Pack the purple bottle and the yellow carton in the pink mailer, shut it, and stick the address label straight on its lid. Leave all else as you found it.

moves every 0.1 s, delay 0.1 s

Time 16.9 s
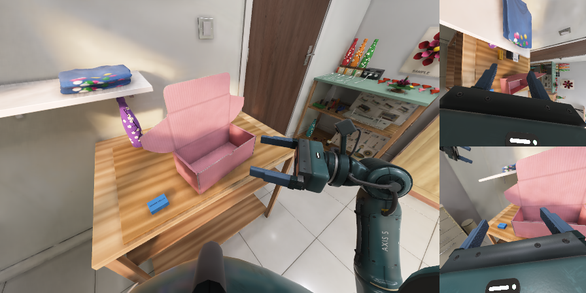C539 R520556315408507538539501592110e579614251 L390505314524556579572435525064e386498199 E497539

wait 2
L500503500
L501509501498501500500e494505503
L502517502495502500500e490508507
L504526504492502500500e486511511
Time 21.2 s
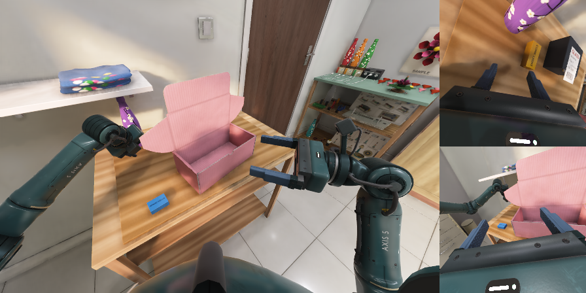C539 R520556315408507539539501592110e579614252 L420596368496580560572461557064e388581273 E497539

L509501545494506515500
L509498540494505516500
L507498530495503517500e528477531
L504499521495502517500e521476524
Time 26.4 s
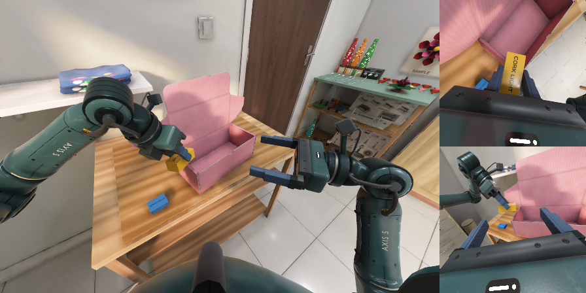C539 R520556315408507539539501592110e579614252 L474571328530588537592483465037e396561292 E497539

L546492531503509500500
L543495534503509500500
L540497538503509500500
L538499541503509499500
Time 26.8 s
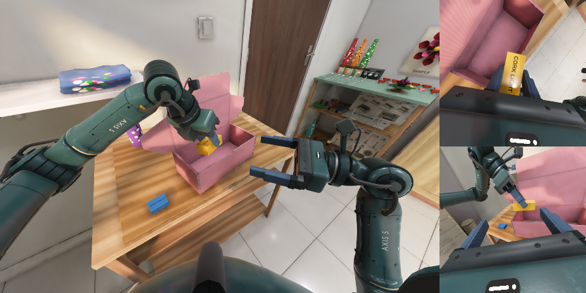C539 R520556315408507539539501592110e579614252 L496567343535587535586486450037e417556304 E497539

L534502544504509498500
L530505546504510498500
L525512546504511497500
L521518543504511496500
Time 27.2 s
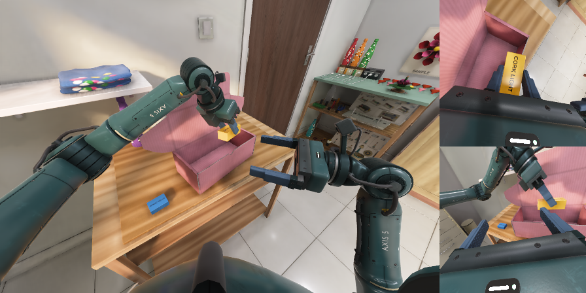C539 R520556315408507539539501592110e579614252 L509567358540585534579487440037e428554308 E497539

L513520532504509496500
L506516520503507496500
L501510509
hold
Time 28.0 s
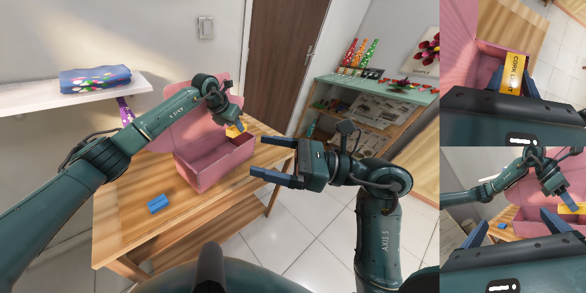C539 R520556315408507538539501592110e579614252 L516575372550581531568486428037e436556308 E497539

L499531502
L499538501
L499543501
L500541500
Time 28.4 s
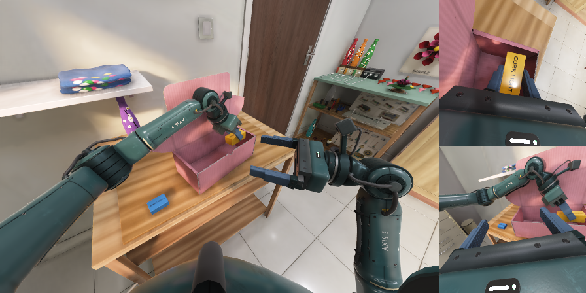C539 R520556315408507538539501592110e579614252 L516587373550581531568485428037e435562307 E497539

L500532500
L500523500
L500517500
L500514499
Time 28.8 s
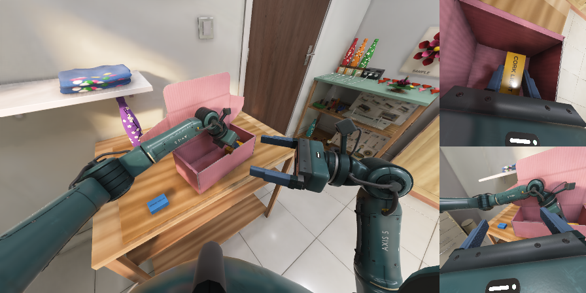C539 R520556315408507538539501592110e579614252 L515601373550581531568486428037e435568305 E497539

L500509500
L500505500
hold
L500501500500500500516
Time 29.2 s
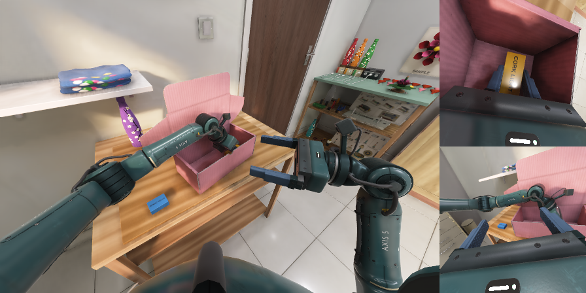C539 R520556315408507538539501592110e579614252 L516605373550581531568486428037e435570304 E497539

L500499500
L500498500
hold
hold
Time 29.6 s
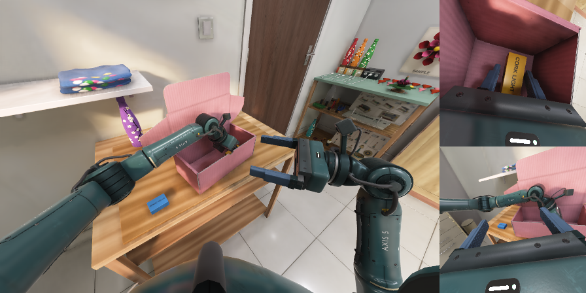C539 R520556315408507538539501592110e579614251 L516605373550581531568486428053e435570304 E497539

hold
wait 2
L499491498
L497481497
L495470495
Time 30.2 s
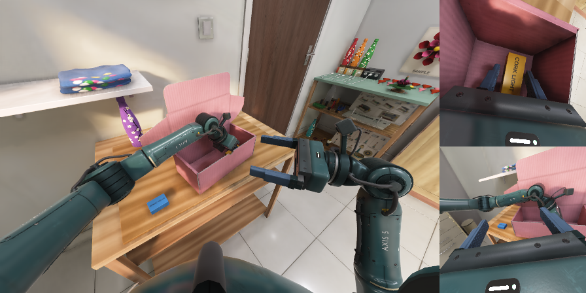C539 R520556315408507538539501592110e579614251 L515604373550581531568485428053e435570304 E497539

L494464493
L494459492
L494457489
L492459480498500499500
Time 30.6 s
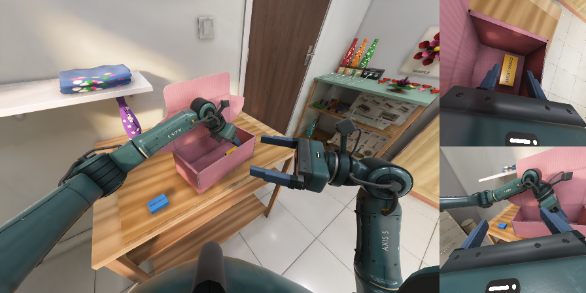C539 R520556315408507538539501592110e579614252 L513589370550581531568486428053e431564306 E497539

L488462471497500499500
L480472462495501499500e475500494
L474483456493501498500e469506490
L471490453493501498500
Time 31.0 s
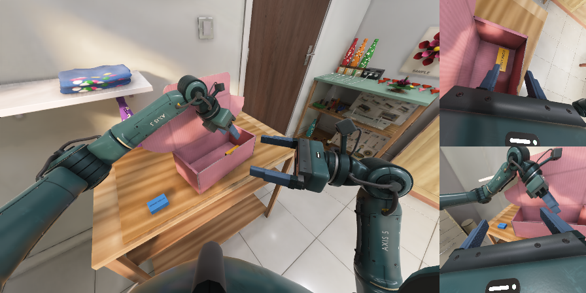C539 R520556315408507538539501592110e579614251 L506573356551581527568481429053e419561304 E497539

L470491453493502498500
L470492453493502497500
L469494453493501497500
L467496454494501497500
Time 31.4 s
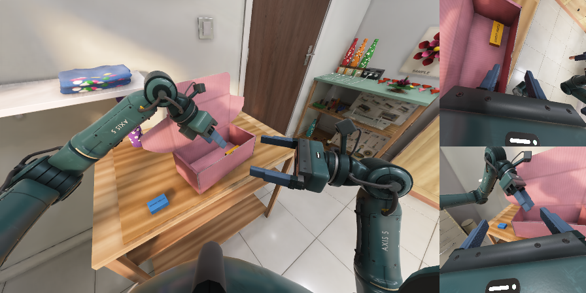C539 R520556315408507538539501592110e579614251 L495569339554582520566474430053e408563299 E497539

L464498456494501496500
L461502461495501495500
L459506466496500494500
L455513476497499494500
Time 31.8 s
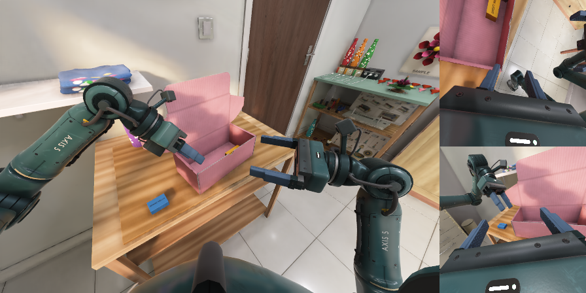C539 R520556315408507538539501592110e579614251 L478568319559579514563464431053e387567281 E497539

L453519488498499493500
L454524502500499493500
L456527514502498494500
L459527524504497495500
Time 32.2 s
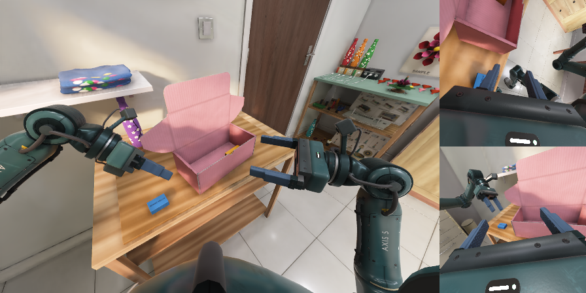C539 R520556315408507538539501592110e579614251 L461575315566574514561458433053e375567263 E497539

L461526531505497496500
L463524535505496496500
L464522538506496496500
L465520539507496496500
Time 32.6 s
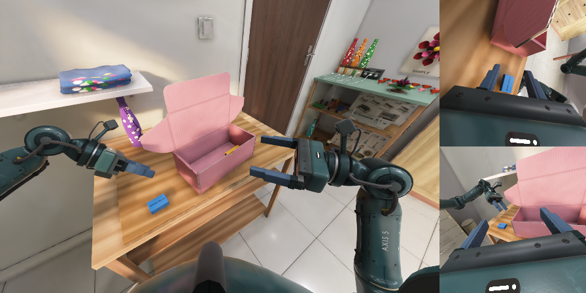C539 R520556315408507538539501592110e579614251 L445586327570568521561458433053e371568252 E497539

L465517541508495497536
L463514541509494498500
L461510540509494498500
L459507539510493498500
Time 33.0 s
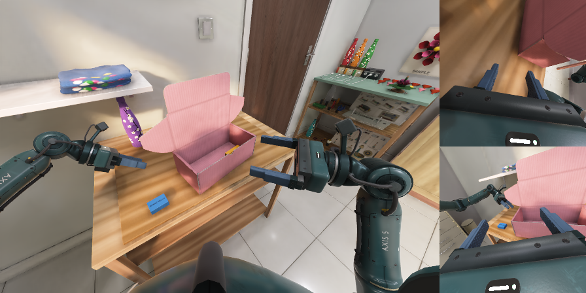C539 R520556315408507538539501592110e579614251 L430593344572561533563462433063e374573254 E497539

L457503539512492498500
L455497537514491499500
L455493534515491499500
L457489529515490500500
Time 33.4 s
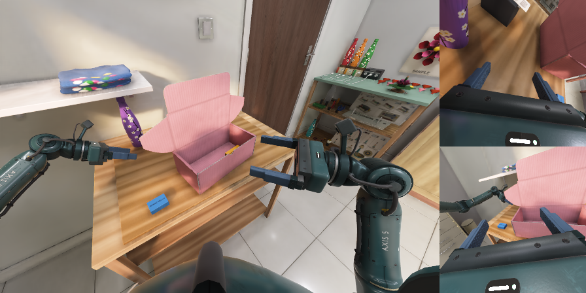C539 R520556315408507538539501592110e579614251 L411594360570552550569471434089e377576258 E497539

L461486525516489500500
L469484520516488501500
L476485517516488501500
L483487514516489502500e505512493
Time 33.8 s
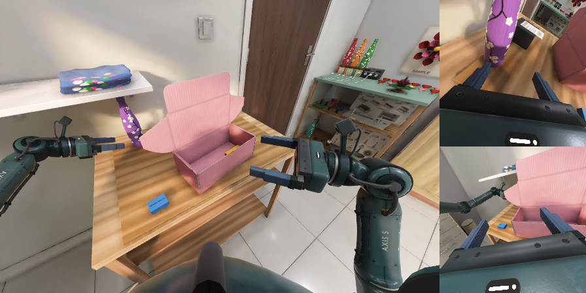C539 R520556315408507538539501592110e579614251 L395589371561538570579485440089e378578260 E497539

L490489511515490502500e506514493
L495492508511492501500e505512494
L498494506507494501500
L500497504504497501500
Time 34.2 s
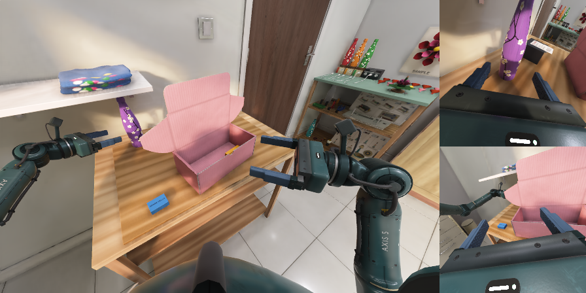C539 R520556315408507538539501592110e579614251 L390584376548522585587499451089e380583257 E497539

hold
hold
hold
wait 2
L501501500
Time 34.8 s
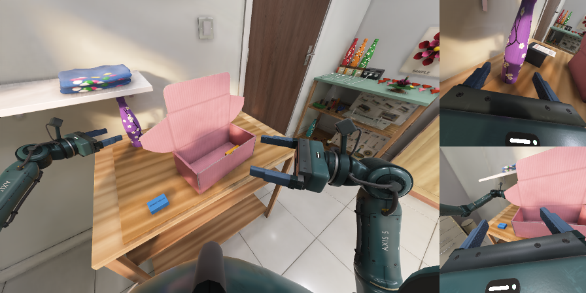C539 R520556315408507538539501592110e579614252 L390584377546521586588500453089e381583257 E497539

hold
hold
hold
L504501506
L508503513500500500497
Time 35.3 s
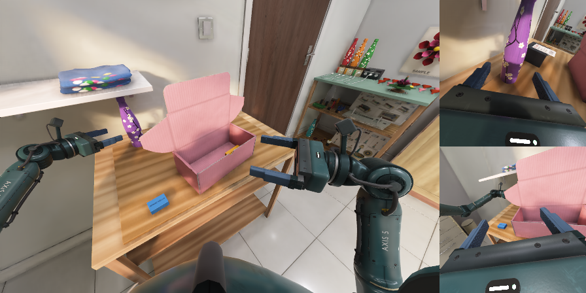C539 R520556315408507538539501592110e579614252 L390584377546521586588500453089e381584257 E497539

L513505522
L516506528500500500494
L517507531
L516506529500499500493
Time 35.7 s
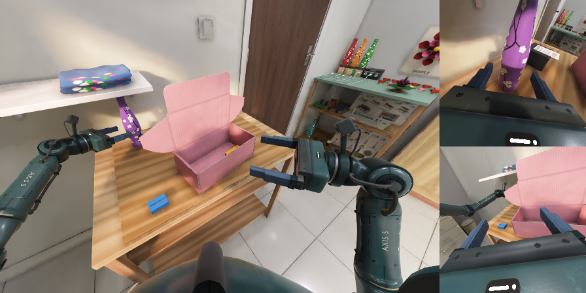C539 R520556315408507539539501592110e579614251 L396586387547520586588500452080e385584265 E497539

L513505523
L510504518500500500494
L506503514
L505503510
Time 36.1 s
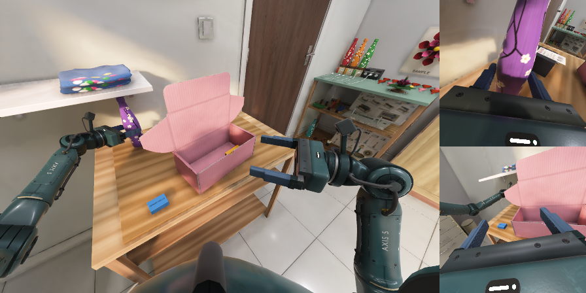C539 R520556315408507539539501592110e579614252 L401588396546520586588500453067e392583275 E497539

L503502505
hold
L500500500
hold
L500500500
hold
L499499500
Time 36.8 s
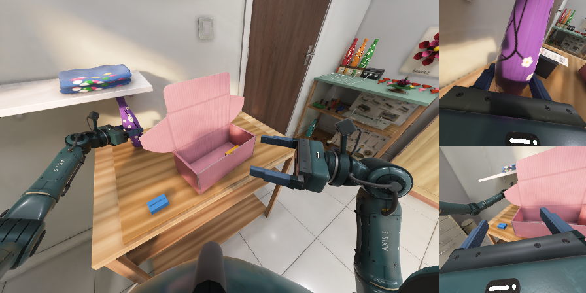C539 R520556315408507538539501592110e579614251 L402589398546520586588500453067e394583278 E497539

L498499500
hold
hold
hold
L500500500500500500497
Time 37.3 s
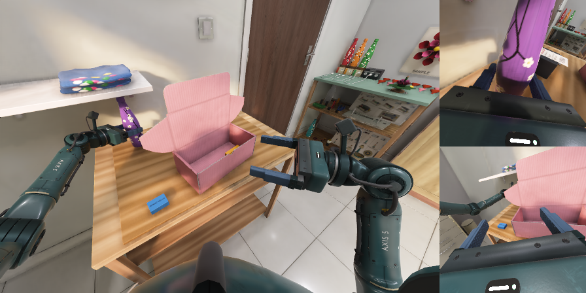C539 R520556315408507538539501592110e579614251 L402589398546520586588500453067e394583278 E497539

hold
L500500500500500500497
hold
L500500500500500500497
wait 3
L501495497
L504491493
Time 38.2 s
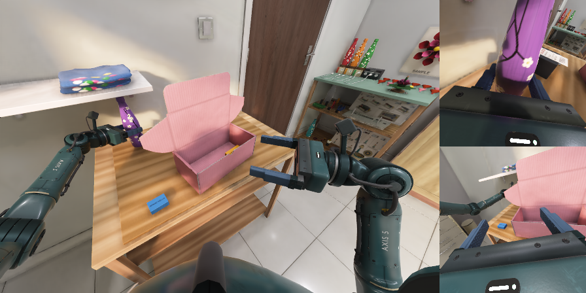C539 R520556315408507538539501592110e579614251 L402589398546520586588500453063e393583277 E497539

L509490483500501500500
L515493471500503500500
L519497462500504500500
L521497459501504499500
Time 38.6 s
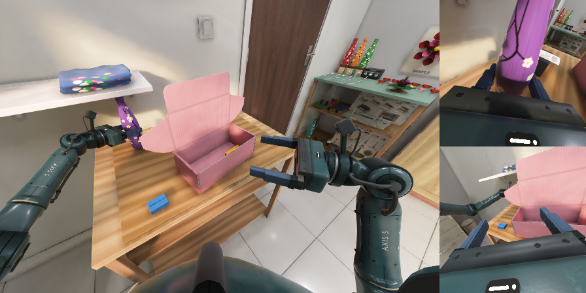C539 R520556315408507538539501592110e579614251 L406586389548521585587500451063e387585266 E497539

L522498458501504499500
L522497458500504500500e485501463
L523490460500505503500
L524481464500505506500
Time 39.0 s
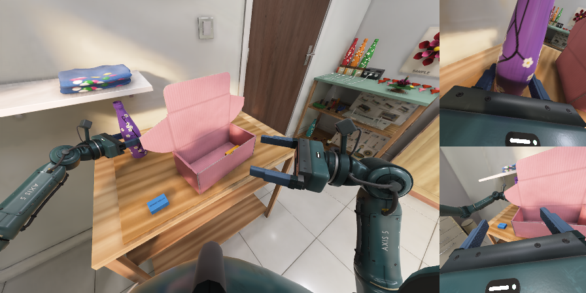C539 R520556315408507538539501592110e579614251 L416585371553521582584500446063e380585251 E497539

L523467473499505508500
L523456482498505509500
L522449489498506509500
L521448491498507509500
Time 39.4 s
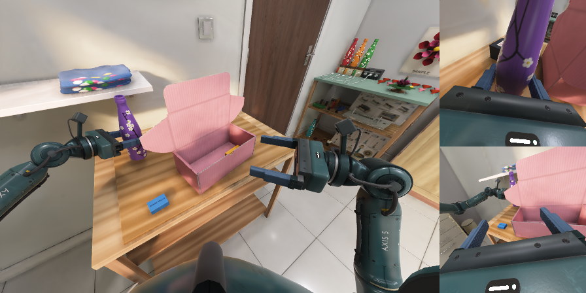C539 R520556315408507538539501592110e579614251 L424574362555528578580508441063e373575249 E497539

L520448492498507510500
L520448492497508511500
L519449493496509511500
L518448494496510511500
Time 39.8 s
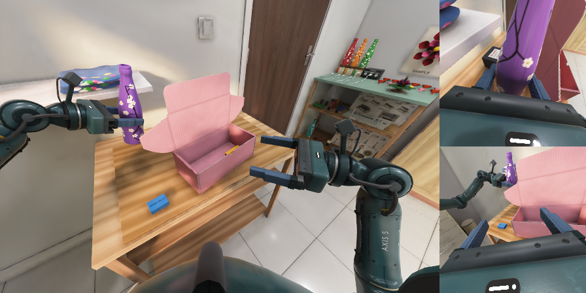C539 R520556315408507539539501592110e579614251 L434550358558542570570517431063e374564263 E497539

L518447496496510512500
L518447498496509512500
L516447499496508511500
L515450500496507510500
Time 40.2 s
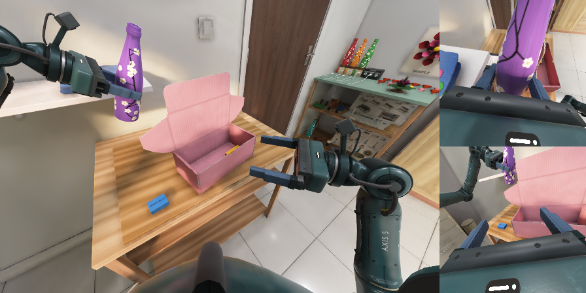C539 R520556315408507539539501592110e579614251 L441531356559555560558523422063e380554278 E497539

L511460500497506508500
L508473500499504506500
L503486500
hold
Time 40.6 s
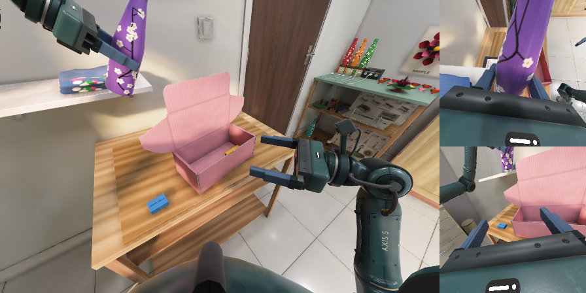C539 R520556315408507539539501592110e579614251 L445515356556565551548525416063e389539289 E497539

hold
L500499500
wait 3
L501499500
hold
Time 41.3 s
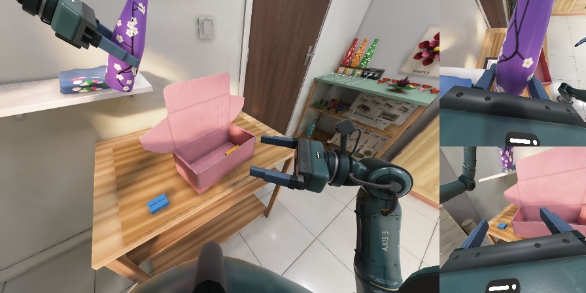C539 R520556315408507538539501592110e579614251 L446514356556565552548526416063e390538290 E497539

hold
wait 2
L500499500499500500500 B500498502
B500495505
L500499500500500500500 B500492508
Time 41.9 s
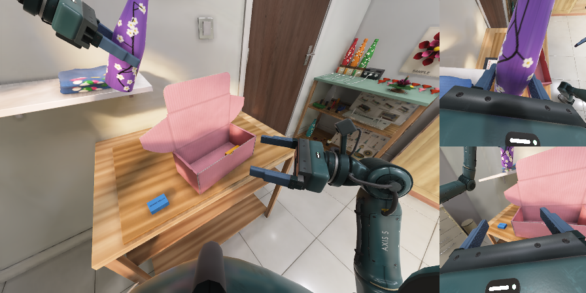C539 R520556315408507538539501592110e579614251 L446514356556565551548525416063e390538290 E497539

B500488511
B501485515
B501482519
B501479522
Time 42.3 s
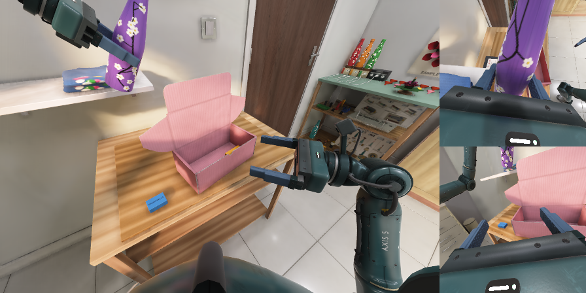C539 R520556315408507538539501592110e579614251 L446514356556565551548525416063e390538290 E497539

B501476524
B501473527
B501471529
B501469532
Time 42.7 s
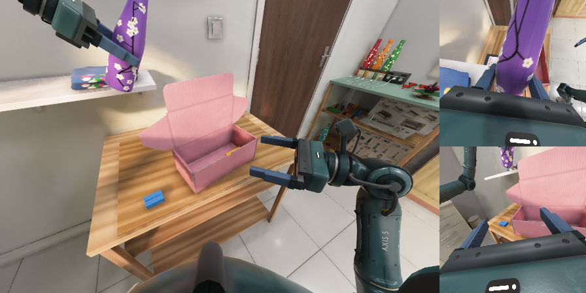C539 R520556315408507538539501592110e580614252 L446514356556565551548525416063e391538289 E497539

B502467534
B502464536
B502463537
B502462539
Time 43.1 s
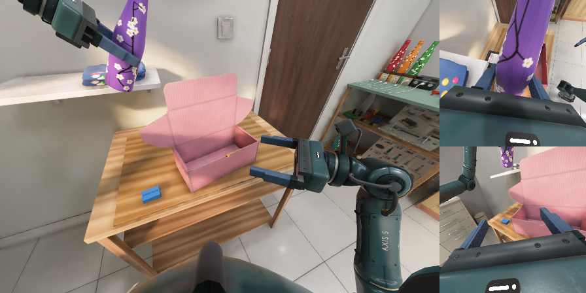C539 R520556315408507538539501592110e579614251 L446514356556565551548525416063e390538290 E497539

B502461540
B502460541
B502459541
B503459541
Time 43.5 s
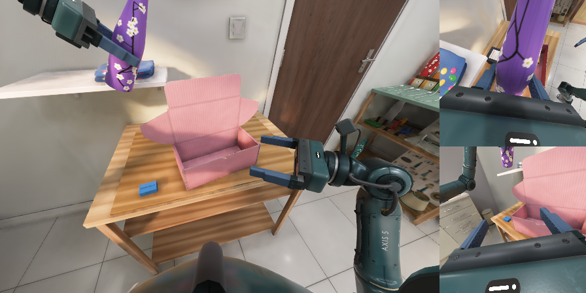C539 R520556315408507538539501592110e579614251 L446514356556565551548525416063e390538290 E497539

B503460541
B502461540
B502461540
L500499499 B502462539
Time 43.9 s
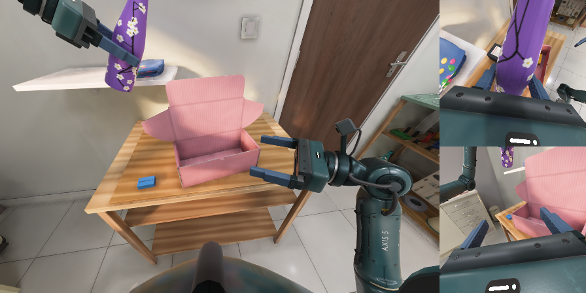C539 R520556315408507538539501592110e580614253 L446514356556565551548525416063e391538289 E497539

B502463537
B502465535
B502467534
B501469532
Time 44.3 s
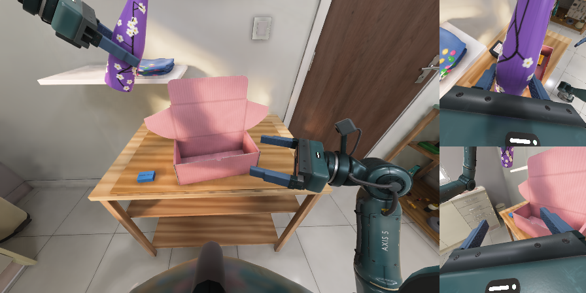C539 R520556315408507538539501592110e579614251 L446514356556565551548525416063e390538290 E497539

B501471529
B501474526
B501476524
B501479521
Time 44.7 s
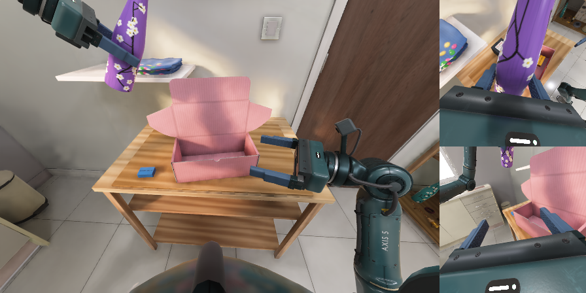C539 R520556315408507538539501592110e579614251 L446514356556565551548525416063e390538290 E497539

B501482518
B500486515
B500489511
B500493508
